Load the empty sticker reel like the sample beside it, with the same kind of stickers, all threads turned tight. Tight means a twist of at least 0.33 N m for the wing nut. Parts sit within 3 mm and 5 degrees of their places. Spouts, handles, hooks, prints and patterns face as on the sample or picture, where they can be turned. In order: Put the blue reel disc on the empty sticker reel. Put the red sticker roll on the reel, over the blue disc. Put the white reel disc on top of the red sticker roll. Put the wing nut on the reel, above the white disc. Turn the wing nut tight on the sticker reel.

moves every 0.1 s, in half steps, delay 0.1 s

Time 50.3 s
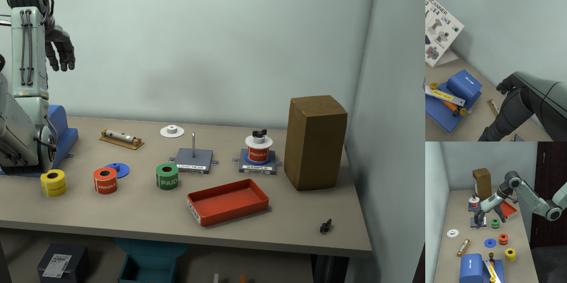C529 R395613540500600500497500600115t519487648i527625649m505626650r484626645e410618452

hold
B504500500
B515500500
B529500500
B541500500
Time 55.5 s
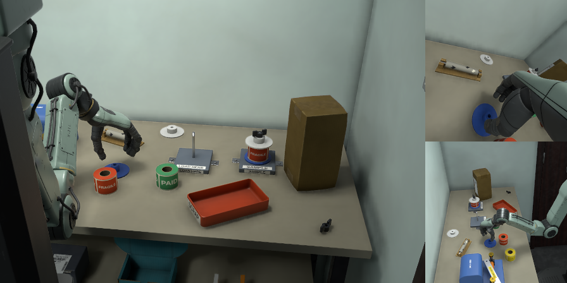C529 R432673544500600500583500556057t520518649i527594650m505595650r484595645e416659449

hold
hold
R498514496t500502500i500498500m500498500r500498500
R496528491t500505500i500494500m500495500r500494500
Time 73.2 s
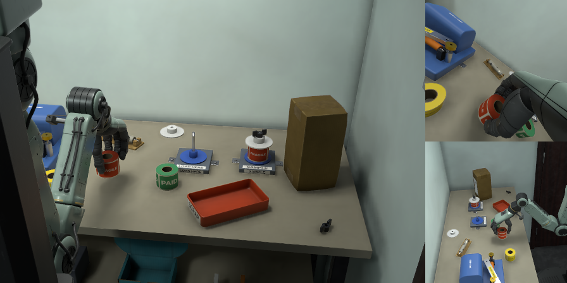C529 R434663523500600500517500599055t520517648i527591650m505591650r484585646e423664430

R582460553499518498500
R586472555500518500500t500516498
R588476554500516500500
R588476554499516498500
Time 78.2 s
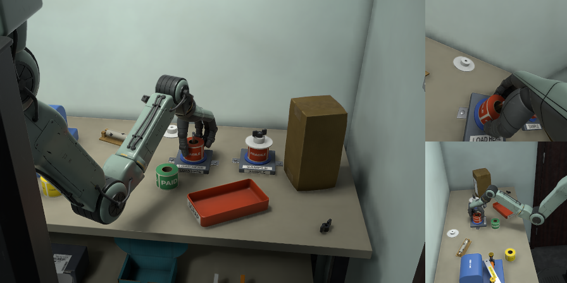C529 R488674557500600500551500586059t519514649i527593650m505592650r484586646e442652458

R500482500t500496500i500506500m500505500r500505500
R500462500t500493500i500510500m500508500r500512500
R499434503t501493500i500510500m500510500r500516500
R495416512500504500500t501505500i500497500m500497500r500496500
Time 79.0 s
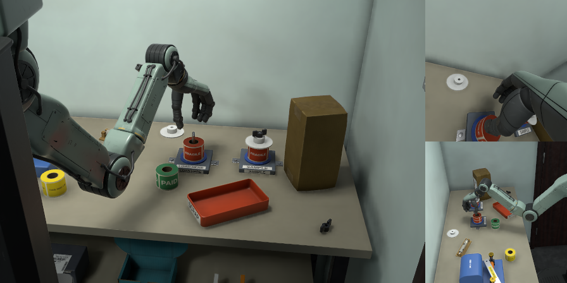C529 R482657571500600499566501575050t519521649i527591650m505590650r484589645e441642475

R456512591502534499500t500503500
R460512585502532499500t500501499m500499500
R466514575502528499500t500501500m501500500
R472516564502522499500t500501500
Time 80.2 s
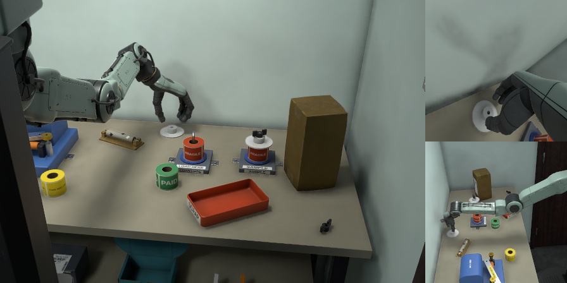C529 R467675604500600500591500542044t520524649i527588650m505587650r484588646e431614501

R499502498500500500500
hold
hold
R500512500
R500522500
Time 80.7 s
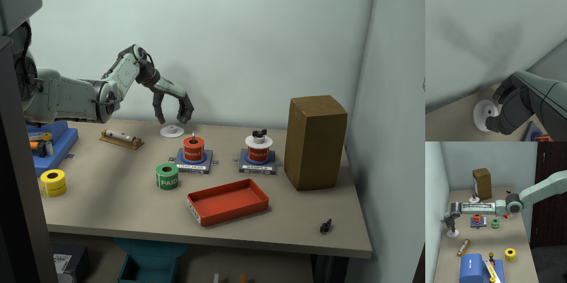C529 R467675604500600500591500542044t520524649i527588650m505587650r484588646e431614501

R500528500
R500530500t500502500i500497500m500499500r500498500
R500526500t500503500i500498500r500497500
R500516500t500508499i500495499m500498500
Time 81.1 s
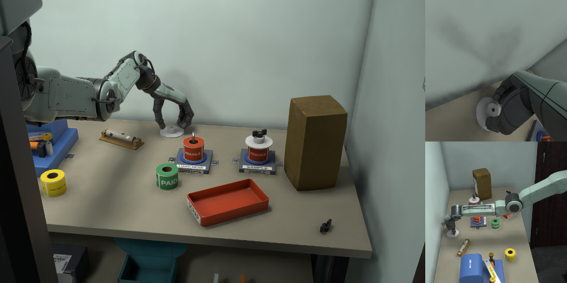C529 R467682603500600500591500542042t520525649i527586650m505587650r484587646e431612502

R499508498t500501500i500499500m500501500
Rt500499500m500499500
hold
Rt500501500i500498500r500498500
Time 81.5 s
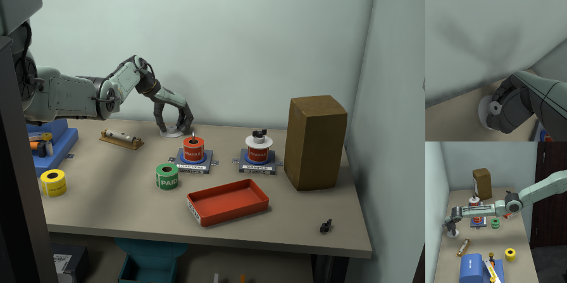C529 R467683603500600500591500542038t519528649i527584650m505586650r484585646e431612502

R500500500t500505500i500494500m500496500r500495500
Rm500495500r500495500
Rt500504500i500494500m500495500r500495500
Rt500504500i500494500m500495500r500495500
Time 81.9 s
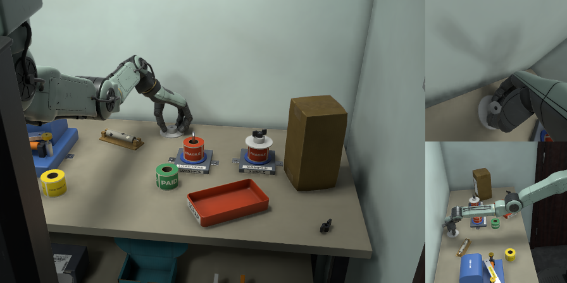C529 R467683603500600500591500542029t520532649i527579650m505581650r484580646e431612502

Rt500499500i500499500m500495500r500495500
Rm500495500r500495500
Rt500505499i500495499m500500499r500495500
Rt501512497i500492498m500500499
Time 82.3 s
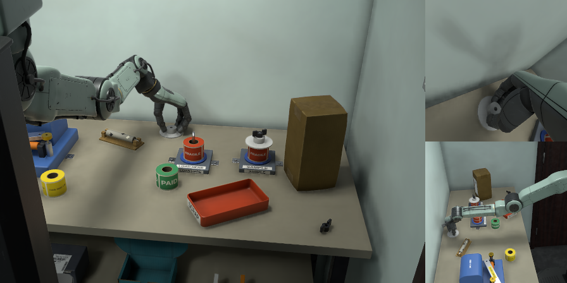C529 R467683603500600500591500542027t519530649i527577650m505577650r484573646e431612502

Rt501515497i500492498m500499499
Rt501513497
Ri499492498
Rm500497499
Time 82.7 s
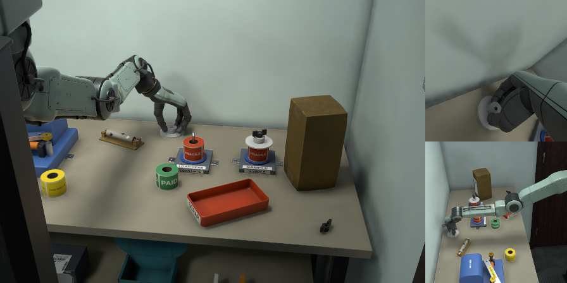C529 R467683603500600500591500542025t519533648i527577650m505578650r484571646e431612502

hold
Rt502512497i500491497
R500498500t502513497
R500482500500498500500
R500462500500496500500i499490498m500496499
R504448494500492500500
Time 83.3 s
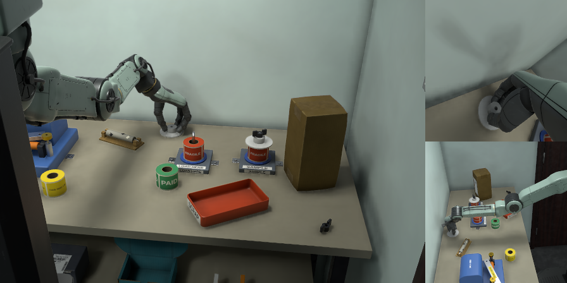C529 R467681603500600500590500543025t519533648i528576650m505578650r484571646e431614501

R505438488500488500500t502514497
R508440480500486500500t502515496i500489496
R514450470500482500500t502516496
R520460459498480501500
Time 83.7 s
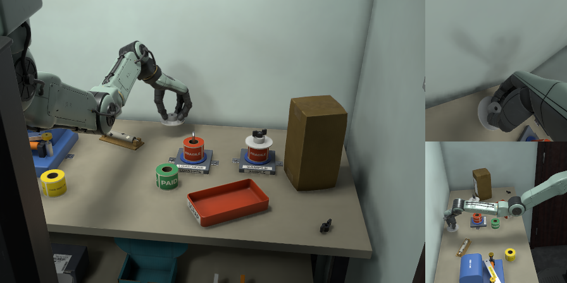C529 R469668600500600501586499551024t519533648i527576650m505578650r484571646e432623495

R521464453498478501500
R526466444500474500500
R531472433500472500500
R534472425498470501500
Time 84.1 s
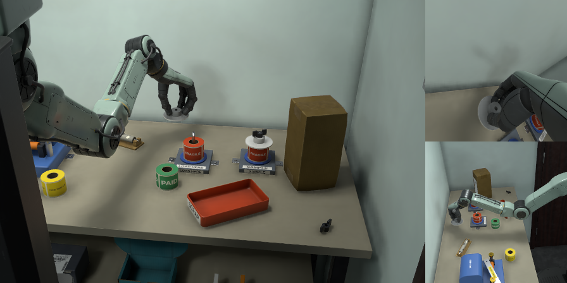C529 R474660589501600501575499566024t519533648i528576650m505578650r484571646e437634484

R536470419498466501500
R539470418498464501500
R539470418498464501500
R536478421498466501500
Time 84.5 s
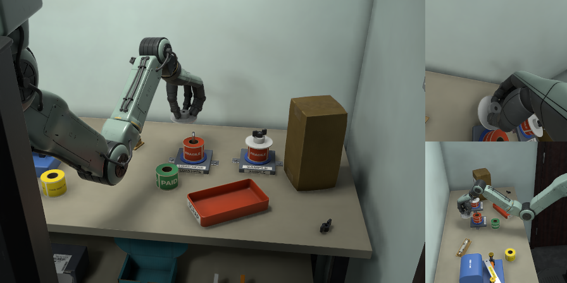C529 R482653571501600501555499583024t519533648i528576650m505578650r484571646e444642473

R534490425498470501500
R525508447498478501500
R514526475
R505528493498496501500
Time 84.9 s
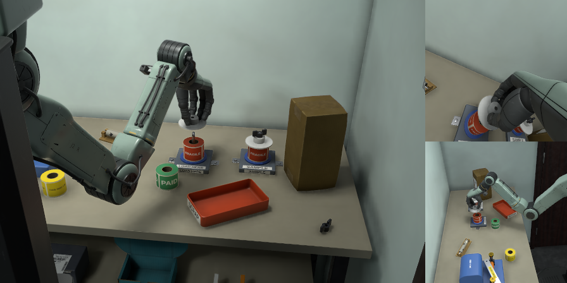C529 R488652557501600501538499593024t519533648i528576650m505578650r484571646e448647465

hold
R500502500498500501500
hold
hold
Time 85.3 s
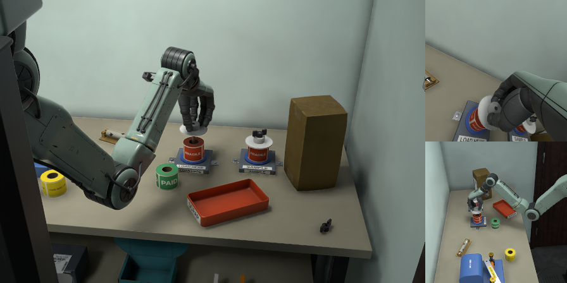C529 R488655557500600500537500593024t519533648i528576650m505578650r484571646e448647465

hold
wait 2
R498504501
R498508501
R497510499
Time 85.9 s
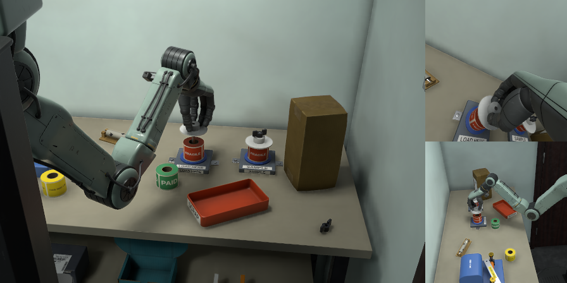C529 R488656557500600500537500593024t519533648i528576650m505578650r484571646e447647465

R499510498
R500510500
R500510500
R500510500t503515496i499489497m501495498
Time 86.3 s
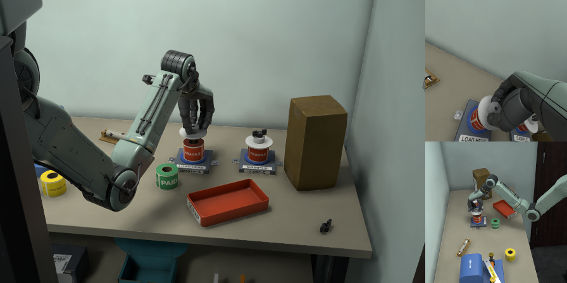C529 R488658557500600500537500593024t519533648i528576650m505578650r484571646e447648464

R500512500
R500510500
R500510500
R500510500
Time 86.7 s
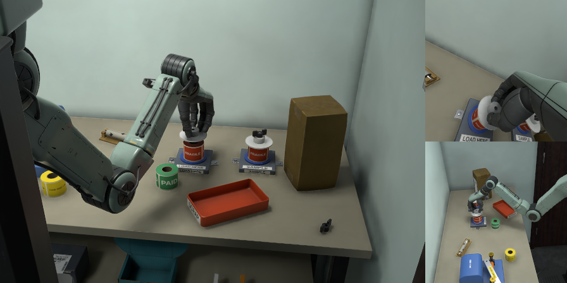C529 R488661557500600500537500593024t520533648i527576650m505578649r484571646e446648463

R500510500
R500510500
R499510498
R499510498
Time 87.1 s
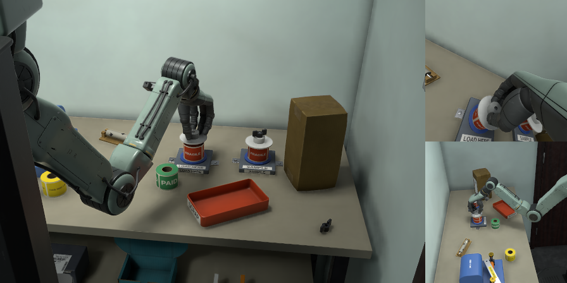C529 R488663557500600500537500593024t520533648i527576650m505578649r484571646e446649462

R500510500
R500510500
R500508500
hold
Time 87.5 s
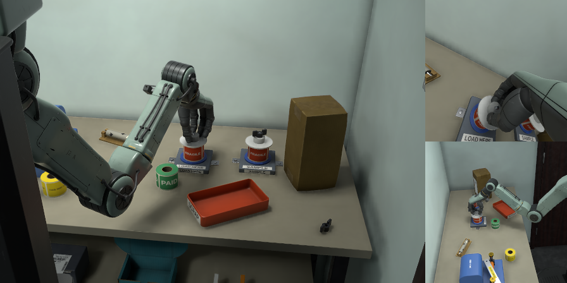C529 R488665557500600500537500593024t520533648i527576650m505578649r484571646e445650461

hold
Rt501514497m500496499
Rt501507499i500495499m500498500
Rt501500500i500501500m501500500
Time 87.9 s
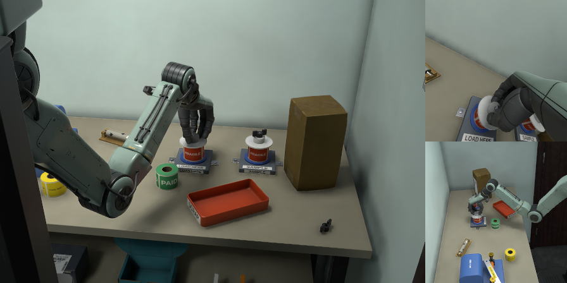C529 R488665557500600500537500593025t520533649i527576650m505578649r484571646e445650461

Rt500500499m500501500r500501500
Rt500500499i500501500
Rt500499500m500501500r500502500
R500496500t500499500i500501500m500502500r500502500
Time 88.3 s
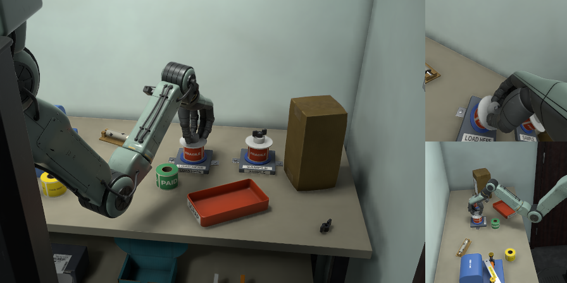C529 R488665557500600500537500593028t520531648i527578650m505579650r484572646e445650461

R500486500t500495500i500506499m500505499r500506500
R500474500t500493500i500510500m500508500r500512500
R500460500t500495500i500508500m500506500r500512500
R500448500t500498500r500509500
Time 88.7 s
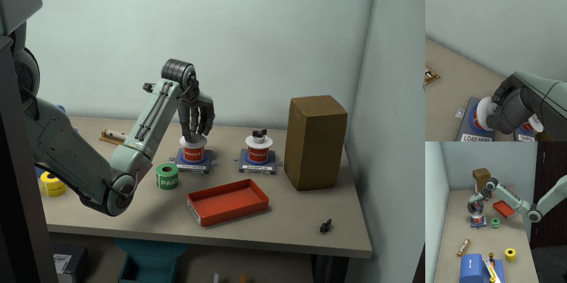C529 R488661557500600500537500593041t520525648i527586650m505586649r484582646e446648463

R500454500
R500470500
R498484501
hold
